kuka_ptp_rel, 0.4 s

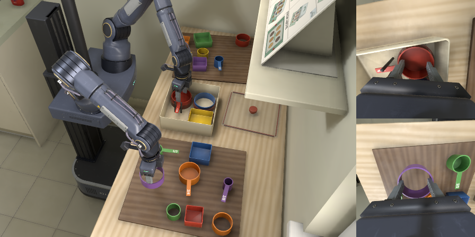R joints 35 26 8 85 -24 61 -21, 445 -471 114, 0 0 -100, -6 100 0, 63. L joints -27 47 -1 99 -25 46 33, 438 12 49, 0 0 -100, 23 97 0, 59. Torso joints 533. Base. Camera 688 -1044 1143, -16 63 -76, 97 25 0

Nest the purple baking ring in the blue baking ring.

R: PTP_REL {A1 -8.38, A2 -2.24, A3 0.84, A4 4.09, A5 -1.30, A6 1.36, A7 10.53}
R: GRIP(66.4)
L: PTP_REL {A1 -0.15, A2 -8.37, A3 0.82, A4 -1.21, A5 2.62, A6 9.20, A7 -1.32}
